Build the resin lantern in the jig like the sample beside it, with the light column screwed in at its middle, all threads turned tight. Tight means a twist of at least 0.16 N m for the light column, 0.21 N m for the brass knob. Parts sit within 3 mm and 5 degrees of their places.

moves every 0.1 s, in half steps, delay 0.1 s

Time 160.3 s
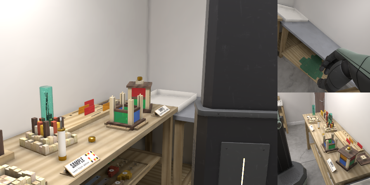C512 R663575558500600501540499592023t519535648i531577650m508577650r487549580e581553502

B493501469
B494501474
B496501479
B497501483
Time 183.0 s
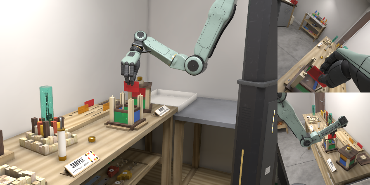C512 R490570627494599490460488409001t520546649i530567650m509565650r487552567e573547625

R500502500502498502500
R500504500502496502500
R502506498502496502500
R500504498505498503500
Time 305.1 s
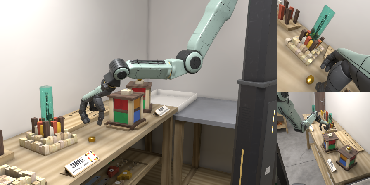C512 R449604555501600501410500544046t519524649i530589650m508589650r486548580e554537583

R498536498
hold
hold
hold
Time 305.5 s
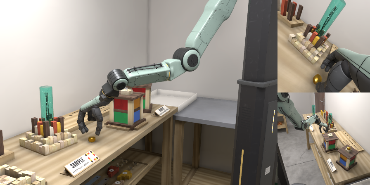C512 R449611554500600500410500544046t519524649i530589650m508589650r486548580e553536583

hold
hold
R498512500
R498522498
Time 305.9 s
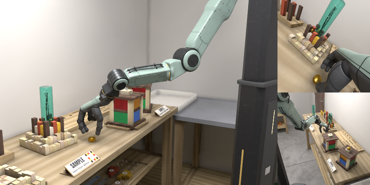C512 R449612554500600500410500544046t519524649i530589650m508589650r486548580e553536582

R498524498
R500522498
R500520500
R500518502
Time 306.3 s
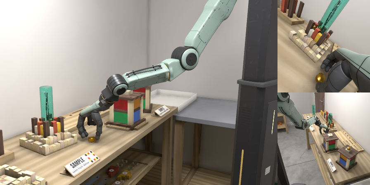C512 R448617554500600500410500544046t519524649i530589650m508589650r486548580e551534581

R500512500
hold
hold
hold
hold
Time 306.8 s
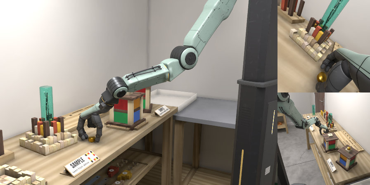C512 R448618554500600500410500544046t519523649i530589650m508589650r486548580e551534581

hold
Rt500504500i500497500m500497500
Rt500506500i500495500m500495500
hold
Rt500500499i500495500m500495500
Rt500498500i500495500m500495500
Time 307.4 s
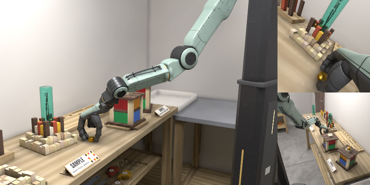C512 R448618554500600500410500544036t519528649i530584650m508583650r486548580e551534581

Ri500495500m500495500
Ri500495500m500495500
Ri500495500m500495500
Ri500495500m500495500
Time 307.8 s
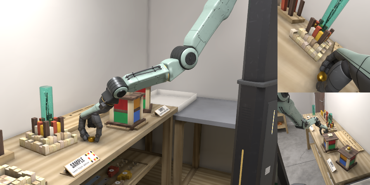C512 R448618554500600500410500544032t519526649i530577650m508577650r486548580e551534581

Ri500495500m500495500
Ri500495500m500495500
Ri500495500m500495500
Ri500495500m500499500
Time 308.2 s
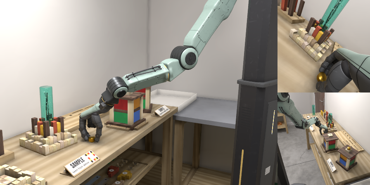C512 R448618554500600500410500544027t519525649i531572650m508572650r486548580e551534581

Rt500506499i500499499m500499499
Rt501512498i500498498m500498498r500500498
Rt501516497i499496498m500495498r500500496
R500488502500498500500t501515497i499494498m499494497
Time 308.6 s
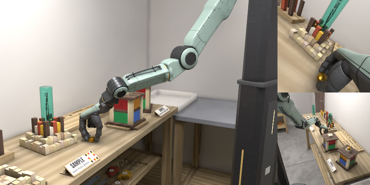C512 R448619554500600500410500544024t519528649i531572650m508572650r486548578e551534581

R500470502500496500500i499493498m499493497r500500496
R503450503500490500500r500500497
R503432505500482500500r500500497
R504426509500478500500m500493498r500501497
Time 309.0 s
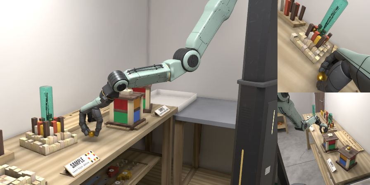C512 R449608554500600500407500537024t519528648i531571650m508571649r486548573e556538585

R507424515500472500500
R513422522500468498500i498493498r500501497
R520426534500468498500
R524432544500466500500r500501497
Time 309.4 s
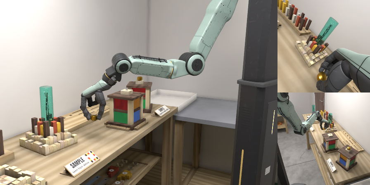C512 R452591559500600500401500514024t519528649i531571650m508571650r486550570e562543592

R530442553500464500500
R534452558500464498500
R534460560500466498500r500502499
R534462560500466498500
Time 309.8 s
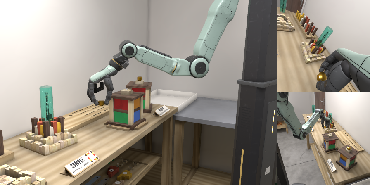C512 R459579572499600500401499487024t519528649i531571650m508571650r486551568e569547600

R537464561500464498500
R535464562500464498500
R535464562500466498500
R535462564500466498500
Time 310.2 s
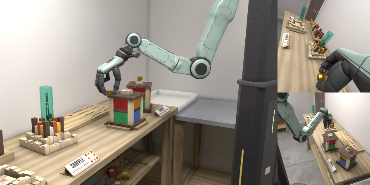C512 R467571585499600500408499460024t519528649i531571650m508571650r486552567e572548607

R537462565502464498500
R537462565502464498500
R538462569500466498500
R539462573500466498500
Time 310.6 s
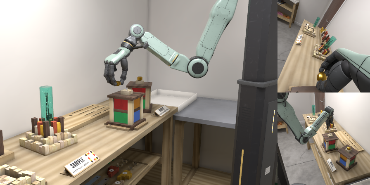C512 R476562600499600500423499437024t519528649i531571650m508571650r486552567e571548613

R538478567500470498500
R534500560499476496500
R524524544501480496500
R512542524502482498500
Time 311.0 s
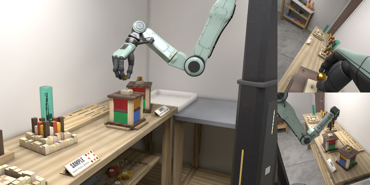C512 R483562613499600500437499422024t519528649i531571650m508571650r486552567e570547619

R504546509500488498500
R501536504
R500520500
R502508500
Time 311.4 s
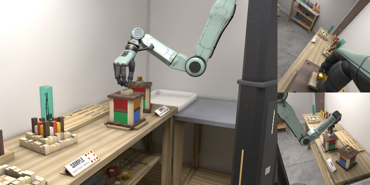C512 R484570614500600499441499419024t519528649i531571650m508571650r486552567e572548619

hold
R500498500
hold
hold
R500500500502500500500
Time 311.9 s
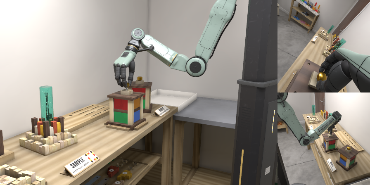C512 R484570614500600500441500419024t519528649i531571650m508571650r486552567e572548619

R502500500502500502500
R502500500503500503500
R502502500503500503500
R502504500502500502500
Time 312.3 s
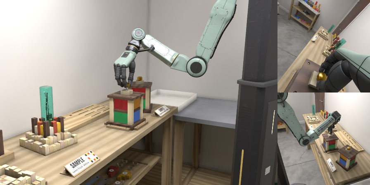C512 R484570614498600502441500419024t519528649i531571650m508571650r486552567e573548618

R502506500
R500508500
R500510500500500502500
R500510500
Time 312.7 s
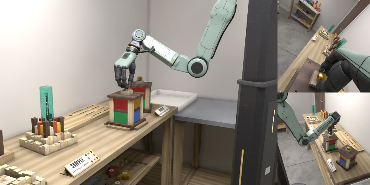C512 R484572614497600502441500419024t519528649i531571650m508571650r486552567e575549617

hold
hold
hold
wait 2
R500500502500502500500t500513498
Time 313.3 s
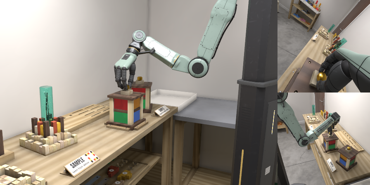C512 R484573614497600502441500419024t520528649i531571650m508571650r486552567e575549617

R500500502500516500500
R498500500500534500500t500512498i499494498
R498500502500552500500t500511498m500494497
R498502502500566500500
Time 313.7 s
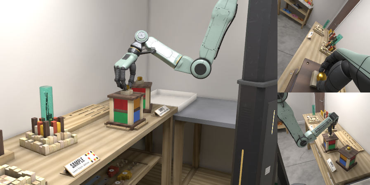C512 R484573614498600503423500436024t519528649i531571650m508571650r486552567e580550615

R498502502502570500500
R498500502502570500500
R498500502500570502500
R498500502500568502500
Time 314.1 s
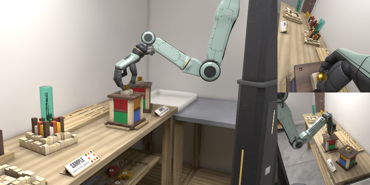C512 R483573614500600503401501485024t519528649i531571650m508571650r486552567e589552611

R500500502502568502500
R500500502502568500500
R499502504500568500500
R499502504500570500500
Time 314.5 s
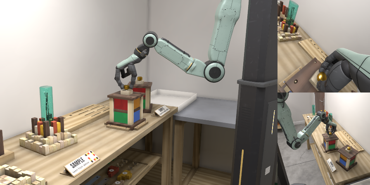C512 R483573615502600503407501537024t518528649i531571650m508571650r486552567e590552608

R501500504502574500500
R501500504502576500500
R500500502500574500500
R500500502500572500500
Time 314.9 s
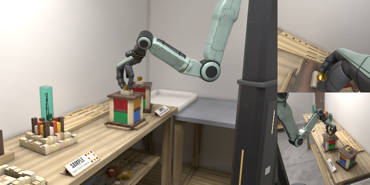C512 R484573616503600502443500582024t518528649i531571650m508571650r486552567e581551605

R500500502502562500500t503511498i499495499
R500500502502546500500
R500500502500526498500
R500500500500510498500
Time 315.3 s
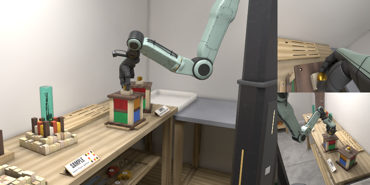C512 R484573616503600501475500597024t519528649i531571650m508571650r486552567e572548602

hold
hold
R498502500500498500500t501508499i499497499m500496499
Rt500502500i500499500m500499500
